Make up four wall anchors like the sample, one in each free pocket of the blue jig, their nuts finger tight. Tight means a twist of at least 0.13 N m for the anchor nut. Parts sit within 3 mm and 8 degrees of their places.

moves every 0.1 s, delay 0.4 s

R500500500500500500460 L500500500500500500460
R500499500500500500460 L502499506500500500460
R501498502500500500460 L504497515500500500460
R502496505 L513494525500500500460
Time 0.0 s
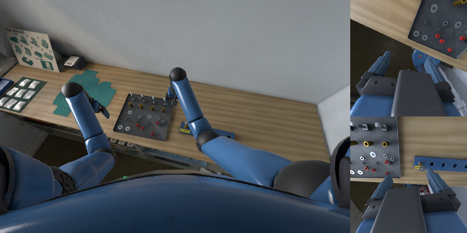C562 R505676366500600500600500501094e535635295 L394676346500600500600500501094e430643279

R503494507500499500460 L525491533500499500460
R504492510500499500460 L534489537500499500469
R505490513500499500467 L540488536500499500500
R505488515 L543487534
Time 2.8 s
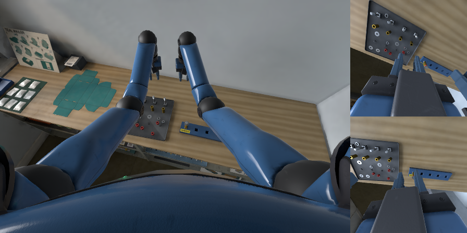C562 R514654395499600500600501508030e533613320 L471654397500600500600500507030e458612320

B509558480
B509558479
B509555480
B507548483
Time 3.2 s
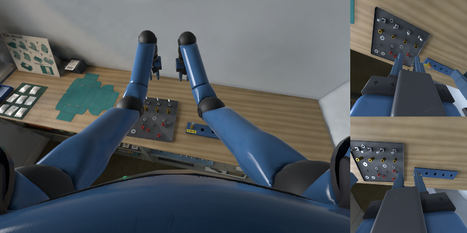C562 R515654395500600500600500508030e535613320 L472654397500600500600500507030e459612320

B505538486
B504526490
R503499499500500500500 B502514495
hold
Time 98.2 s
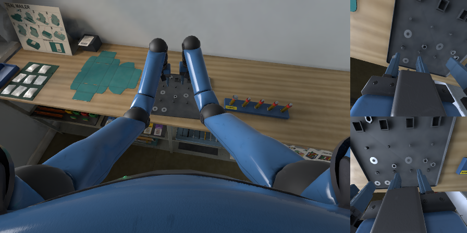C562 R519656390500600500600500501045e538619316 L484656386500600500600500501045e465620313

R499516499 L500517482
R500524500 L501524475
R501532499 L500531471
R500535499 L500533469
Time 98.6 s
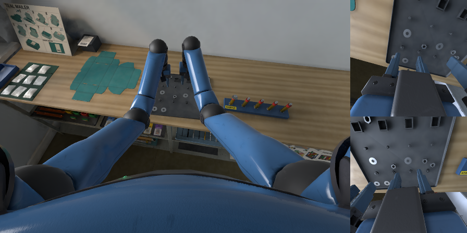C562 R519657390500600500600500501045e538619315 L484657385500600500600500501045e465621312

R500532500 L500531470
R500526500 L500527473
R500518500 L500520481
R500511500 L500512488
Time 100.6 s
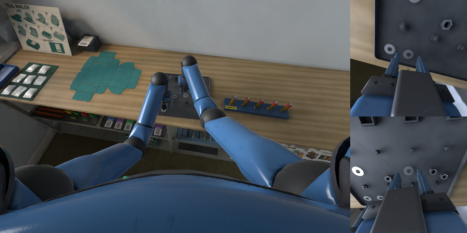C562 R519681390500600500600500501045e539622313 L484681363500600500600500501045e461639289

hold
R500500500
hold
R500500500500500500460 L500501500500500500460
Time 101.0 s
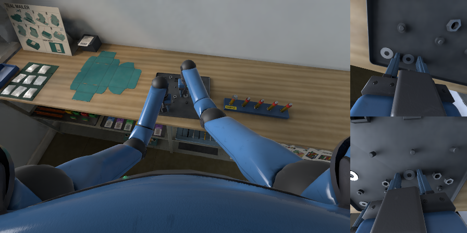C562 R519687390500600500600500501045e538622313 L484687363500600500600500501045e460640288

R500500500500500500460 L500501500500500500460
R500500500500500500460 L500501500500500500460
hold
R500500500500500500461 L500501499500500500461
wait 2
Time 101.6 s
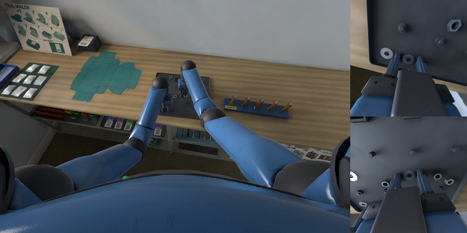C562 R519687390500600500600500501039e538622313 L484687364500600500600500501039e460640288

L500501500
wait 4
R500494500 L500494500
R501486500 L500484501
R503474501 L503470505
R506464504 L508460511
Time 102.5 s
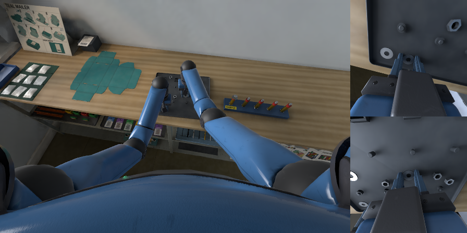C562 R519687390500600500600500501030e538622313 L484687363500600500600500501031e460640288

R513460509 L514459521
R521461513 L519462531
R525462516 L522465535
R525463517 L523466535
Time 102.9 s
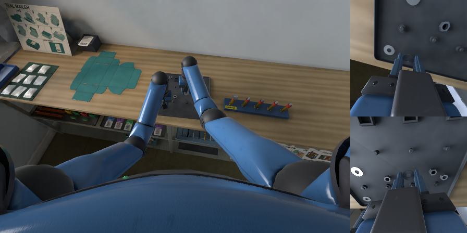C562 R520676391500600501600500501030e539622313 L486675366500600500600500501031e462637292

R523464515 L521466533
R521467513 L519468530
R516476510 L514476522
R510486506 L509485513
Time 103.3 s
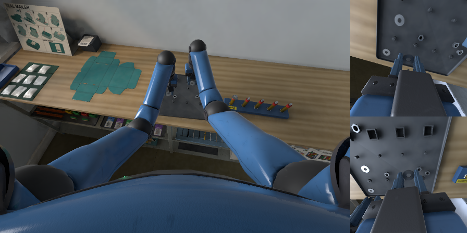C562 R530659397500600500600500501030e543615319 L495659380500600499600500501031e469623308

R504494502 L504493506
hold
hold
hold
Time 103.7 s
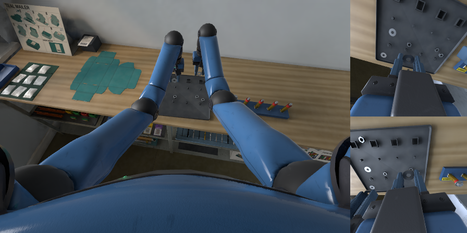C562 R537649402500600500600500501030e546608325 L501649390500600500600500501031e474610318

hold
L500500500
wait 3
R500499500 B500499497
B500494486
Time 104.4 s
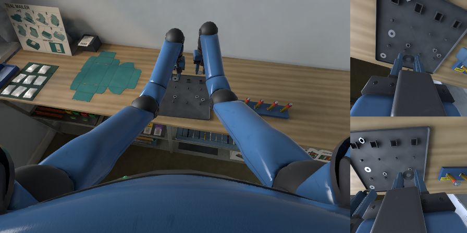C562 R537648402500600500600500501030e546608325 L502648391500600500600500501031e474609318

B501488471
L503500499 B501481457
B500476446
B500472438
B500470432
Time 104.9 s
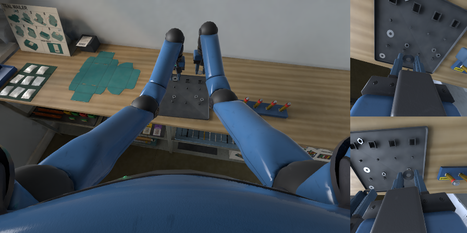C562 R538648402501600500600499501030e550608324 L502648391501600500600499501031e478609319

B500470430
B500472432
B500474438
B500477447
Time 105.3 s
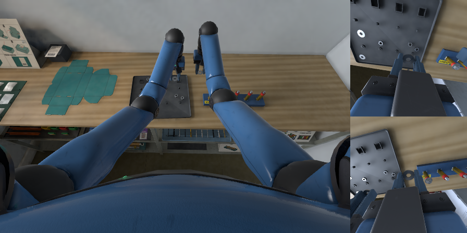C562 R538648402500600500600500501030e546608324 L502649390500600500600500501031e474609318

B500482458
B500488471
B501494487
hold
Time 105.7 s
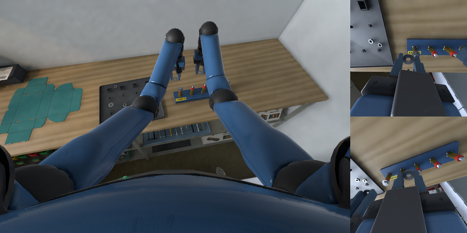C562 R537648402500600500600500501030e549608324 L501648391500600500600500501031e476609318

hold
hold
hold
hold
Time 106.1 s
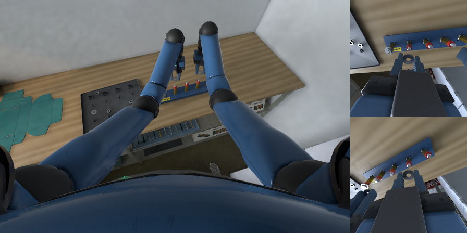C562 R537648402500600500600500501030e545608325 L501648391499600500600501501031e473609318

hold
hold
hold
R500502500 L500502500
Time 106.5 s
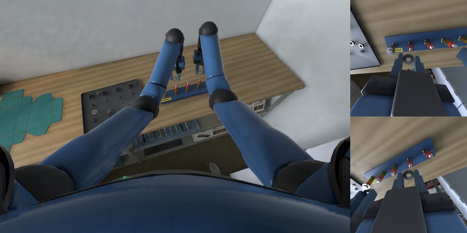C562 R538648402500600500600500501030e546608325 L502648391500600500600500501031e474609318

R503504499 L503503500
R504504499 L504504499
R504503499 L504504499
R502502499
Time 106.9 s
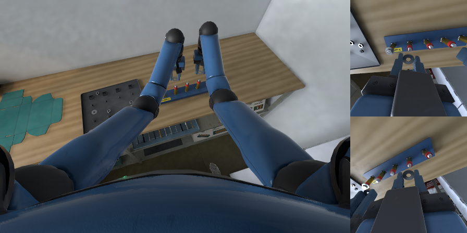C562 R538648402500600500600500501030e546608325 L502649391500600500600500501031e474609318

hold
hold
hold
hold
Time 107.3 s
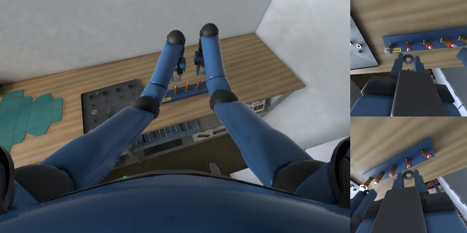C562 R539650402500600500600500501030e547609324 L503650391500600500600500501031e475610318

L500500500
hold
hold
hold
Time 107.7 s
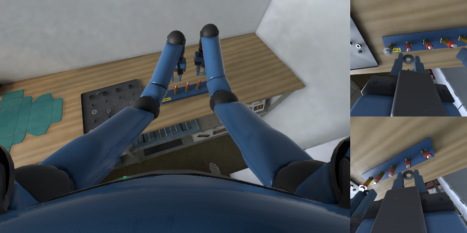C562 R539650402500600500600500501030e547609324 L503651391500600500600500501031e475610318

hold
hold
R501500500 L501499500
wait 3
R500507499 L500507500
R500515499 L500515500
R500523499 L500523500
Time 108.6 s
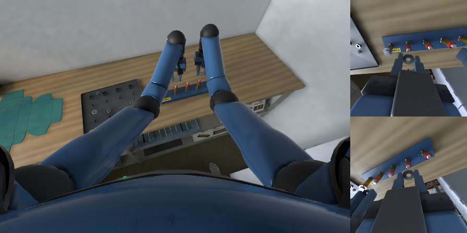C562 R539650402500600500600500501030e547609324 L503650391500600500600500501031e475609318

R500527500 L500527500
R500522500 L500522500
R500513500 L500513500
R500509499 L500509500
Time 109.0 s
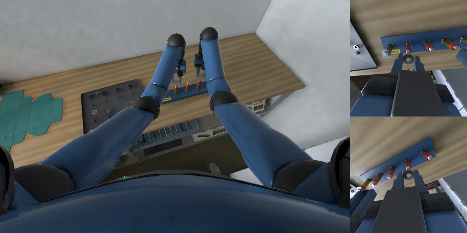C562 R539656402500600500600500501030e547611324 L503657391500600500600500501031e475610317

R500508499 L500508499
hold
R500501500
hold
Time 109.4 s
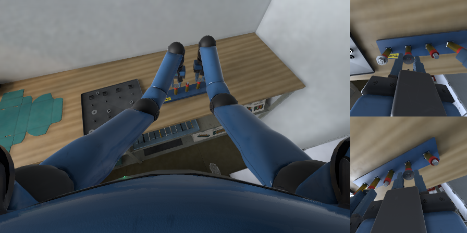C562 R539664402500600500600500501030e547612322 L503664391500600500600500501031e474611317

hold
R500500500500500500514 L500501500500500500514
hold
hold
hold
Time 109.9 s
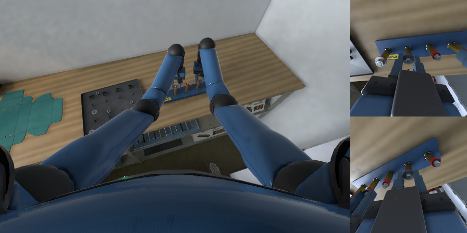C562 R539665402500600500600500501030e547612322 L503665391500600500600500501031e474612316

hold
L500499500
L500498500
R500496499 L500493499
R500493499 L500487499500499500500
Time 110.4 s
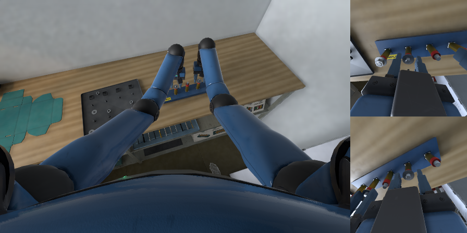C562 R539665402500600500600500501044e547612322 L503666391500600500600500501045e474612316

R500488500 L500479498500494500500
R499483499500498500500 L500474495500487500500
R497481497500493500500 L500483492500479500500
R494482494500487500500 L500494490500472500500
